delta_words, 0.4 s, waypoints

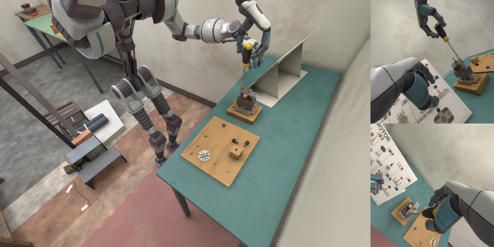R 210 380 689, -29 95 -15, 84 18 -51, 41, tips 22 27 153, 34 88 154, 9 88 155. L 308 566 872, 22 79 -57, -27 61 74, 40, tips 21 -28 153, 30 -88 154, 6 -89 154. Base. Camera 1524, -9 76 65, 99 12 0

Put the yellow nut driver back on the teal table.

R left 2 down 7 tipnear 10 ccw 32 tipright 1 open 1t500500500i500500501m500500500 L down 1t500500500m500500500 B500500500
